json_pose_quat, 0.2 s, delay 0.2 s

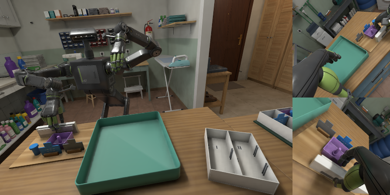R 537 53 71, 0 -1 -100, 96 29 0, 39, tips 15 20 124, 24 74 126, 6 74 125, -10 40 66, -21 39 59. L 305 336 312, 0 0 -100, -100 0 0, 96, tips 15 12 123, 21 -106 124, 4 -106 125, -13 -107 122, -28 -104 102. Base. Camera 1038 637 465, -89 -19 -42, -17 98 -8
{"right": {"position": [0.537, 0.053, 0.071], "rotation": [0.003, 0.597, 0.802, -0.001], "gripper": 0.039, "thumb": [0.015, 0.020, 0.124], "index": [0.024, 0.074, 0.126], "middle": [0.006, 0.074, 0.125], "ring": [-0.010, 0.040, 0.066], "little": [-0.021, 0.039, 0.059]}, "left": {"position": [0.305, 0.336, 0.312], "rotation": [0.001, 0.707, -0.707, 0.000], "gripper": 0.096, "thumb": [0.015, 0.012, 0.123], "index": [0.021, -0.106, 0.124], "middle": [0.004, -0.106, 0.125], "ring": [-0.013, -0.107, 0.122], "little": [-0.028, -0.104, 0.102]}, "base": [0.000, 0.000, 0.000]}

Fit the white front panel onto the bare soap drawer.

{"right": {"position": [0.536, 0.053, 0.066], "gripper": 0.036, "index": [0.024, 0.074, 0.125], "little": [-0.021, 0.039, 0.060]}}
